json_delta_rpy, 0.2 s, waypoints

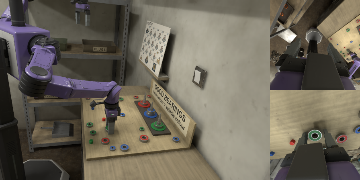R 201 -545 889, 0 0 -100, -59 -81 0, 59. L 492 51 1317, 0 0 -100, 0 -100 0, 94. Base. Camera -412 -1122 1481, 74 54 -40, 62 -78 11

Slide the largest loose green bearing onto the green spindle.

{"right": {"position": {"x": 0.1, "y": 0.0, "z": 0.1}, "rotation": {"roll": 0.0, "pitch": 0.0, "yaw": 0.2}, "grip": 0.37}, "left": {"position": {"x": 0.1, "y": -0.3, "z": -0.6}}}
